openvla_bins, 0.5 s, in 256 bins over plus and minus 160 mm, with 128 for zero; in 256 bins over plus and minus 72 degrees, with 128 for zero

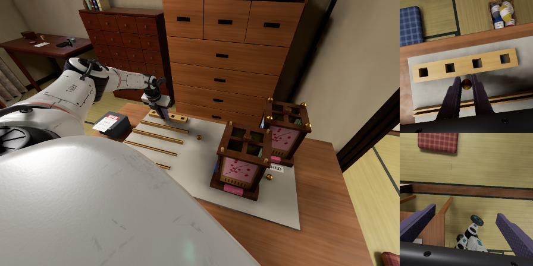R 632 275 -104, 0 71 70, -38 65 -66, 128. L -192 -87 906, 9 48 87, 95 23 -23, 21. Base. Head 46 45. Camera 623, 0 -71 -70

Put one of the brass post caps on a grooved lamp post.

128 128 128 128 128 128 255 165 104 62 128 128 128 1 128 128 128 128 128
